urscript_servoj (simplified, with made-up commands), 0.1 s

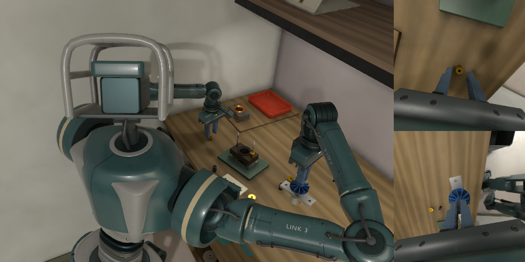R joints 130 77 -103 121 -68 107 -33, 330 -330 270, 0 0 -100, -98 18 0, 7. L joints 80 23 -88 67 82 -85 -57, 570 143 42, 0 0 -100, -98 18 0, 32. Torso joints 373. Base. Camera -349 -486 930, 62 48 -62, 61 -79 1
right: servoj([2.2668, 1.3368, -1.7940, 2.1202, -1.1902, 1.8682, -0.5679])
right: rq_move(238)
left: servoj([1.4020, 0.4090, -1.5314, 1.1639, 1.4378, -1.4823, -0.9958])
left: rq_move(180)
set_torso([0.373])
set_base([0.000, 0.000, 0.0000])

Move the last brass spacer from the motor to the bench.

right: servoj([2.2678, 1.3364, -1.7929, 2.1200, -1.1889, 1.8694, -0.5672])
right: rq_move(255)
left: servoj([1.4674, 0.4219, -1.5081, 1.1930, 1.4744, -1.5532, -0.9850])
set_base([0.000, 0.000, -0.0001])
